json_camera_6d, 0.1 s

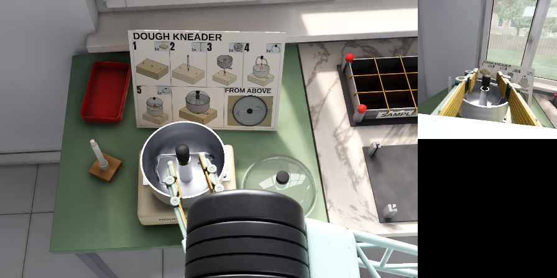R -45 68 1032, -29 -83 48, 96 -26 13, 59. Base. Camera 1206, -2 -48 -88
{"arm": {"position": [-0.045, 0.068, 1.032], "rotation": [-0.018, -0.495, -0.869, 0.958, -0.258, 0.127], "gripper": 0.059}, "base": [0.000, 0.000, 0.000]}

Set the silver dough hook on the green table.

{"arm": {"position": [-0.046, 0.068, 1.033], "rotation": [-0.022, -0.477, -0.879, 0.954, -0.271, 0.124], "gripper": 0.059}, "base": [0.000, 0.000, 0.000]}
